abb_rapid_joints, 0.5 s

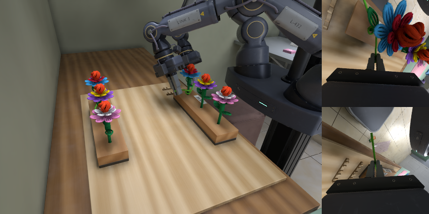R joints 29 29 6 122 19 42 -83, 335 -193 62, -7 62 -78, -69 54 49, 5. L joints -43 78 -16 47 -11 96 65, 476 -71 94, -24 44 -87, -37 79 50, 5. Torso joints 509. Base. Camera 780 517 432, -32 -79 -53, -93 36 2
T_ROB_R: MoveAbsJ [29.4,29.1,6.3,121.9,18.5,41.7,-83.3], vmax, fine, tool0;
T_ROB_R: g_MoveTo 4.8;
T_ROB_L: MoveAbsJ [-43.4,77.9,-16.2,47.2,-11.0,95.7,65.2], vmax, fine, tool0;
T_ROB_L: g_MoveTo 4.8;
Set_torso [509.2];
Set_base [0.0,0.0,0.0];

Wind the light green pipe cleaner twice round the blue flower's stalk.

T_ROB_R: MoveAbsJ [33.1,30.5,8.7,119.5,17.7,43.0,-92.0], vmax, fine, tool0;
T_ROB_R: g_MoveTo 0.2;
T_ROB_L: MoveAbsJ [-44.9,69.1,-10.9,62.2,-15.8,74.0,48.4], vmax, fine, tool0;
T_ROB_L: g_MoveTo 0.0;
